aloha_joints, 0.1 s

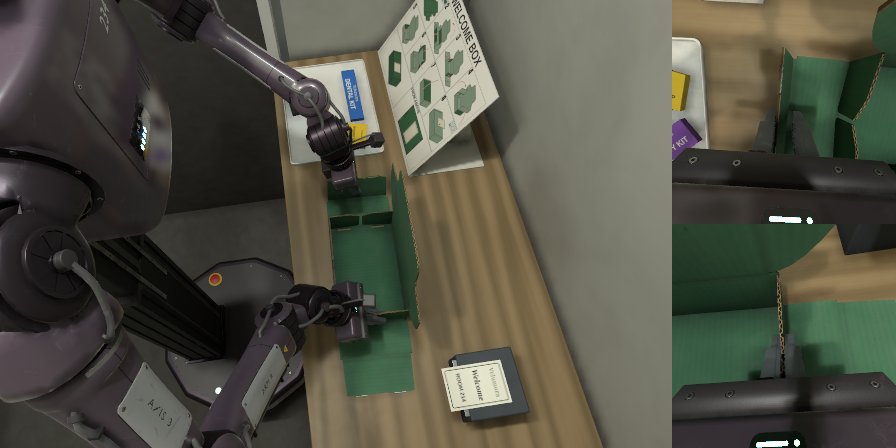R joints 18 38 -86 85 29 -44 69, 414 -159 824, 64 -3 -77, -5 -100 0, 3. L joints 8 33 -46 91 -32 -56 78, 410 151 854, 26 -1 -97, -4 -100 0, 18. Torso joints 944. Base. Camera 322 -374 1775, 3 42 -91, 99 -14 -3
[0.141, 0.579, -0.803, 1.581, -0.555, -0.980, 1.353, 0.16, 0.308, 0.655, -1.506, 1.476, 0.502, -0.770, 1.201, 0.02, 0.944, 0.000, 0.000, 0.000]

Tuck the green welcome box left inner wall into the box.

[0.142, 0.577, -0.800, 1.581, -0.559, -0.985, 1.356, 0.16, 0.306, 0.627, -1.523, 1.434, 0.535, -0.754, 1.195, 0.00, 0.944, 0.000, 0.000, 0.000]
